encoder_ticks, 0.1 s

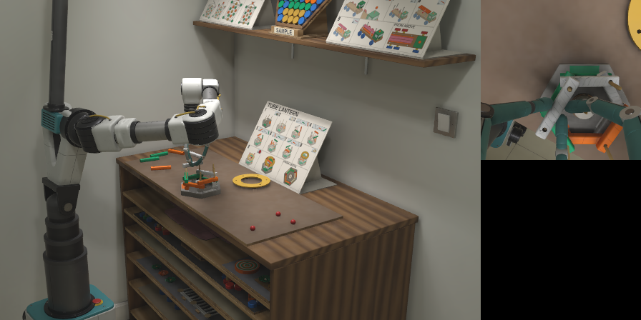R joints 113 60 -92 114 -79 97 -32, 455 -219 107, 0 0 -100, -7 -100 0, 14, tips 0 -18 200, 9 7 198, -9 6 199. Torso joints 247. Base. Camera -819 -2055 863, 60 73 -32, 77 -63 0
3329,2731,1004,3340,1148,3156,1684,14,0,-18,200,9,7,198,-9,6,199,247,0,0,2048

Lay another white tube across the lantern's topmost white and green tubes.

3308,2736,997,3350,1129,3136,1686,0,0,-12,198,8,4,197,-5,4,197,247,0,0,2048
